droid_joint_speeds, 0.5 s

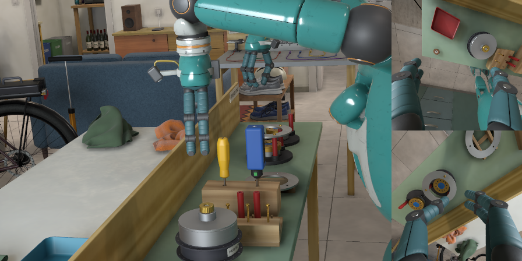R joints 80 104 -60 117 109 -89 -11, 359 -390 268, 4 3 -100, 70 72 5, 29, tips 0 -23 146, 12 23 147, -12 22 147. L joints 106 83 -81 82 -73 101 -67, 477 402 330, -1 0 -100, 0 -100 0, 126, tips 0 75 145, 12 -74 147, -12 -74 147. Torso joints 481. Base. Camera 385 1495 637, 9 -96 -26, -100 -7 -7

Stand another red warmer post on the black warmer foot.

[0.44, -0.66, -0.02, -0.08, 0.04, -0.26, 0.18, 0.77, 0.000, 0.000, 0.000, 0.000, 0.000, 0.000, 0.000, 0.000, 0.000, 0.00, 0.00, 0.00, 0.00, 0.00, 0.00, 0.00, 0.00, 0.000, 0.000, 0.000, 0.000, 0.000, 0.000, 0.000, 0.000, 0.000, 0.001, 0.000, 0.000, 0.000]
